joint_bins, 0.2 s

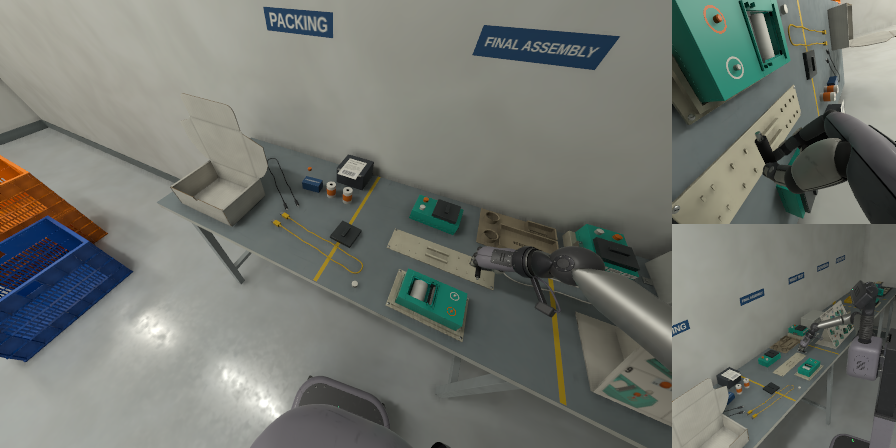R joints 103 74 64 101 -67 -41 -76, 516 -253 92, 41 -14 -90, 17 98 -8, 0, tips 13 30 104, 13 48 105, 5 37 54, -8 34 49. Torso joints 750. Base. Camera 124 21 618, 61 19 -77, 30 -95 0

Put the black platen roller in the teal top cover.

124 134 134 171 71 126 192 0 128 128 128 128 128 128 128 128 128 128 128 128 130 128 128 128
